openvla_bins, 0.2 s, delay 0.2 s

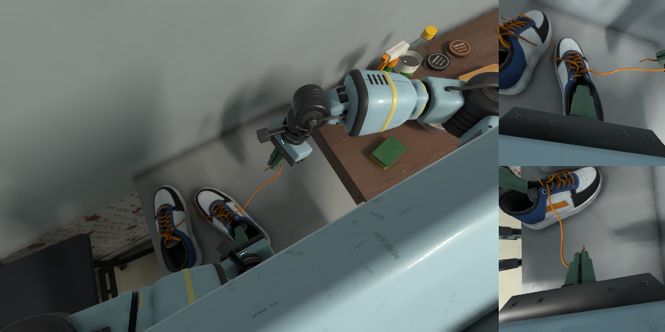R 67 -7 652, -29 55 79, -56 -76 33, 3. L -25 173 615, -22 -33 92, 88 -48 4, 0. Base. Camera 744, -11 -33 -94

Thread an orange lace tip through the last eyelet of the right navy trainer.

116 145 124 123 129 104 14 128 128 128 128 128 128 1 128 128 128
